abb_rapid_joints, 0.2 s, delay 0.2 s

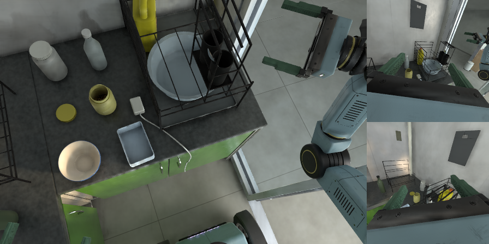R joints 51 6 9 109 59 -86 141, 548 -153 1371, 64 76 -7, 73 -59 33, 110. L joints 3 39 59 141 -84 78 -7, 320 363 1333, 86 -50 -7, -50 -86 -4, 110. Torso joints 400. Camera 287 173 1824, 29 -16 -94, -33 -94 6
T_ROB_R: MoveAbsJ [50.6,5.7,8.6,108.5,59.1,-86.0,141.1], vmax, fine, tool0;
T_ROB_R: g_MoveTo 110.0;
T_ROB_L: MoveAbsJ [3.1,38.6,59.0,141.3,-84.1,78.4,-6.7], vmax, fine, tool0;
T_ROB_L: g_MoveTo 110.0;
Set_torso [400.2];

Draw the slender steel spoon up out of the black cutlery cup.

T_ROB_R: MoveAbsJ [50.6,5.7,8.6,108.4,59.1,-86.0,141.0], vmax, fine, tool0;
T_ROB_L: MoveAbsJ [4.1,40.7,53.4,139.6,-83.8,77.4,-8.1], vmax, fine, tool0;
T_ROB_L: g_MoveTo 63.6;
